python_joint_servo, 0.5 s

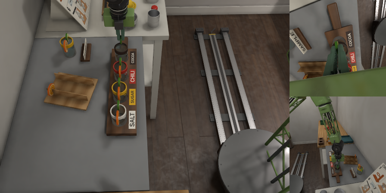R joints 17 52 110 0 18 67, 780 -228 101, 0 0 -100, -99 -11 0, 5. Torso joints 816. Base. Camera 618 567 881, 4 -56 -83, -100 -9 1
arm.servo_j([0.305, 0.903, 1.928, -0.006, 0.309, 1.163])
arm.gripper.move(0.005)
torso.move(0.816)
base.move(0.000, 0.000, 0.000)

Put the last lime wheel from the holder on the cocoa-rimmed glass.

arm.servo_j([0.305, 0.932, 1.925, -0.007, 0.283, 1.164])
arm.gripper.move(0.000)
